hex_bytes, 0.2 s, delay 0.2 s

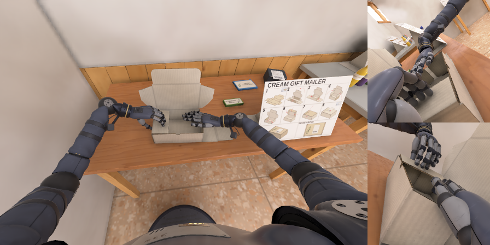R 70 576 418, -57 82 -1, -79 -55 28, 28, tips 50 105 74, 26 143 97, 4 154 102, -18 144 97, -42 122 85. L -132 508 395, 43 90 3, -90 43 -6, 51, tips 16 -15 125, 21 -80 126, 4 -82 125, -12 -77 122, -28 -80 109. Base. Head -7 51. Camera 1369, 0 77 63, 100 0 0

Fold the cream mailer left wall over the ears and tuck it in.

8007FB7FD800800800B6C7F78137FB80080080080080080080080080080A7DA830800800800800800800A4F7FD8138068007E77F4800800800800800800800800800800800800800800
